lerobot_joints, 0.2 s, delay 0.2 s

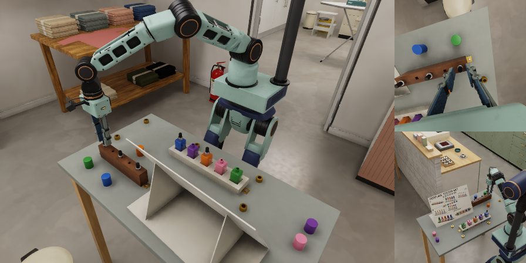R joints 7 60 -29 65 29 62 -38, 618 -237 98, 0 1 -100, 1 -100 -1, 34. Torso joints 406. Base. Camera 994 540 701, -63 -52 -58, -65 76 2
{"j1.pos": 7.1, "j2.pos": 59.6, "j3.pos": -29.0, "j4.pos": 65.3, "j5.pos": 28.7, "j6.pos": 61.9, "j7.pos": -37.7, "grip.pos": 24, "t1.pos": 406.3, "forward.pos": 0.0, "left.pos": 0.0, "turn_left.pos": 0.0}

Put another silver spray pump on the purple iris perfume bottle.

{"j1.pos": 7.2, "j2.pos": 59.7, "j3.pos": -28.9, "j4.pos": 65.4, "j5.pos": 28.6, "j6.pos": 61.6, "j7.pos": -38.2, "grip.pos": 0, "t1.pos": 406.3, "forward.pos": 0.0, "left.pos": 0.0, "turn_left.pos": 0.0}
